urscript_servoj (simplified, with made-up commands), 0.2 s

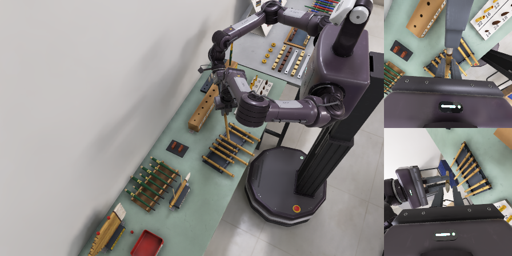R joints 76 31 -88 81 -56 41 120, 475 36 1023, -34 77 -53, 26 -47 -84, 22. L joints 113 30 -124 111 -57 9 103, 447 97 990, 4 -9 -99, -91 -41 0, 12. Torso joints 800. Base. Camera 331 986 2220, 17 -52 -84, -96 -27 -3
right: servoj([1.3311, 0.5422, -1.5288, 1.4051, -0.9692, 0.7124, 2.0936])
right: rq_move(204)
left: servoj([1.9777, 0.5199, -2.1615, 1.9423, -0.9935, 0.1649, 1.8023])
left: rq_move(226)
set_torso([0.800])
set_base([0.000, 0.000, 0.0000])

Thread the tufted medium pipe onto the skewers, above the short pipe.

right: servoj([1.4039, 0.5735, -1.5610, 1.3624, -1.0515, 0.7616, 2.0497])
left: servoj([1.9953, 0.5447, -2.2003, 1.9127, -1.0309, 0.1989, 1.6917])
left: rq_move(254)
